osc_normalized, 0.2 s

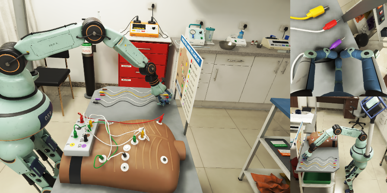R 719 174 6, 50 -1 -87, 42 -87 26, 10, tips 0 -12 132, 12 6 133, -11 6 133. Base. Camera 538 -828 631, 5 86 -50, 100 -2 6

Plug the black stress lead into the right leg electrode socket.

[0.000, 0.000, 0.000, 0.000, 0.000, 0.000, 1.00, 0.000, 0.015, -0.005, -0.017, -0.011, -0.013, 0.018, -0.010, -0.009, 0.000, 0.000, 0.000]
